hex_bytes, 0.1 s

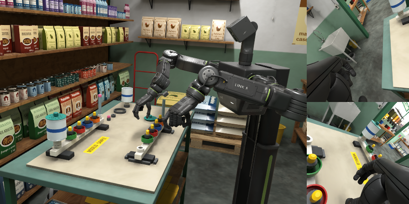R -33 446 1275, -2 100 -3, -92 -3 -39, 37, tips 12 14 104, 20 63 105, 6 63 105, -9 33 55, -18 33 50. L 96 334 843, 0 100 1, 91 0 41, 28, tips 13 -11 90, 13 -67 92, 5 -37 62, -9 -34 55, -18 -33 50. Base. Camera 598, 1 28 96, 100 -5 0

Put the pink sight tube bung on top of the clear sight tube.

6DC8548308038058608E18008008008008008008008008008008008008008008008057FA802800800800A4F800800800800800800800800800800800800800800800800800800
